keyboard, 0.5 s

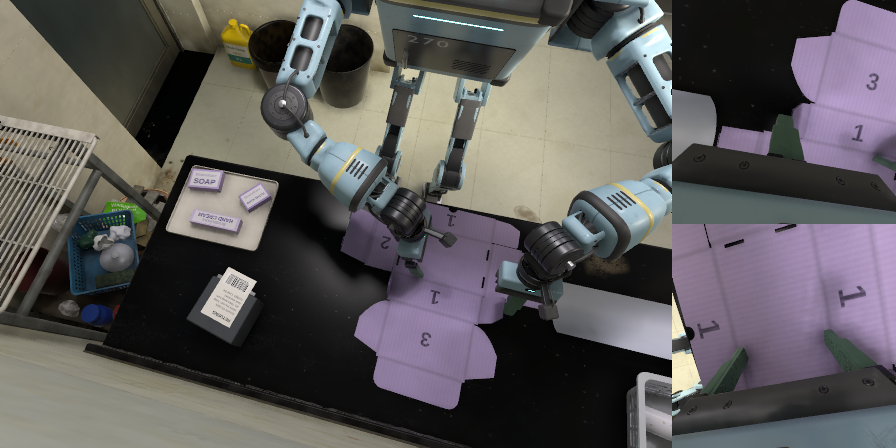R 161 924 304, 33 94 -10, -29 0 -96, 107. L 325 877 157, -9 94 -34, -96 1 28, 0. Base. Camera 941, -5 92 38, 100 5 0

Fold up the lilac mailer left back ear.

L> a52 r1 w15
